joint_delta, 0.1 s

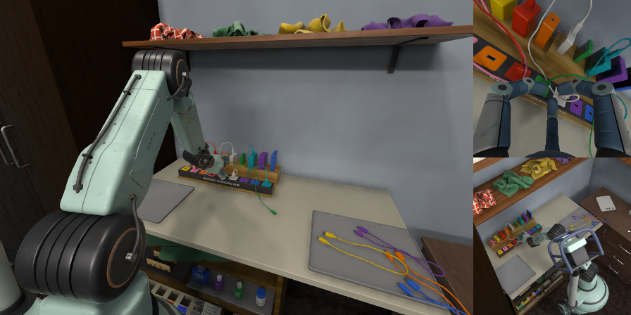R joints -14 41 106 28 -29 66, 670 118 100, 82 -1 -58, 5 -99 9, 19, tips 0 -18 133, 15 9 132, -15 9 132. Torso joints 309. Base. Camera -149 -291 551, 85 35 -40, 38 -93 0

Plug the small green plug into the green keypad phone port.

R498485516504499498501t500500500i500501500m500500500 B500500500
